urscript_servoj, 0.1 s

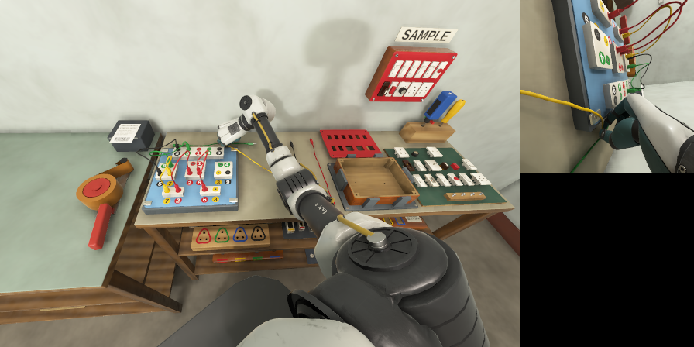R joints 46 25 67 61 -83 -103, 645 -338 29, 55 -3 -84, 6 100 0, 0, tips 15 38 124, 17 54 125, 7 44 68, -10 41 60, -21 40 54. Torso joints 284. Base. Head -38 46. Camera 96 -54 578, 48 -42 -77, -61 -79 5
servoj([0.7955, 0.4435, 1.1779, 1.0625, -1.4562, -1.8004])
rq_move(255)
set_thumb([0.015, 0.038, 0.124])
set_index([0.017, 0.054, 0.125])
set_middle([0.007, 0.044, 0.068])
set_ring([-0.010, 0.041, 0.060])
set_little([-0.021, 0.040, 0.054])
set_torso([0.284])
set_base([0.000, 0.000, 0.0000])
set_head([-0.6623, 0.8060])

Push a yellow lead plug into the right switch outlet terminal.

servoj([0.7930, 0.4432, 1.1814, 1.0617, -1.4548, -1.7999])
set_thumb([0.015, 0.036, 0.124])
set_index([0.016, 0.057, 0.125])
set_middle([0.007, 0.045, 0.070])
set_ring([-0.010, 0.040, 0.063])
set_little([-0.021, 0.040, 0.057])
